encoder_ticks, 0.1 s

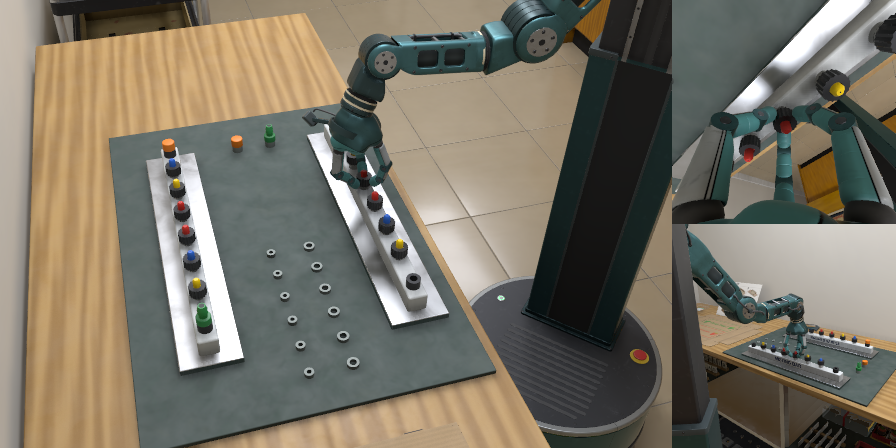R joints 47 32 60 13 -65 154, 430 -359 940, -16 8 -98, -90 40 18, 23, tips 0 -19 152, 18 10 152, -17 10 153. Torso joints 840. Base. Camera 1406 199 1804, -64 -40 -66, -54 84 0
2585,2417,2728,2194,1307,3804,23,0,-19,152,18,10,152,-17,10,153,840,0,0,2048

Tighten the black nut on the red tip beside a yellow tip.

2580,2416,2732,2153,1320,3888,8,0,-9,147,5,3,145,-2,0,144,840,0,0,2048
